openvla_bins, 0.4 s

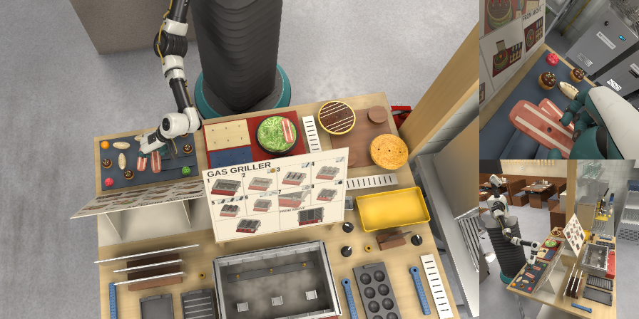R -314 -15 1604, 1 37 93, -99 16 -5, 18, tips 17 23 107, 17 69 107, 6 44 63, -10 41 57, -22 41 51. Base. Camera 1538, -2 -37 -93

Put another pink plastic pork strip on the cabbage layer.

138 126 126 137 129 112 9 127 129 127 128 128 128 128 128 128 128 129 127 128 129 128 128 128 128
